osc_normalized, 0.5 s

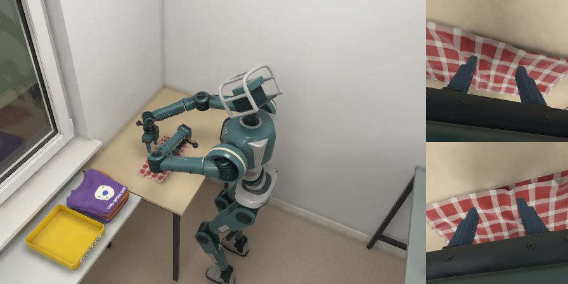R 558 9 64, -7 -2 -100, 4 -100 1, 60. L 418 3 64, 26 1 -97, -5 100 0, 60. Base. Camera -294 1312 1649, 25 -67 -70, -91 -42 7

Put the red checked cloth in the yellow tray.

[-0.012, 0.003, -0.096, 0.009, -0.017, -0.001, -0.09, 0.017, -0.006, -0.094, 0.000, 0.000, 0.000, -0.09, 0.000, 0.000, 0.000]
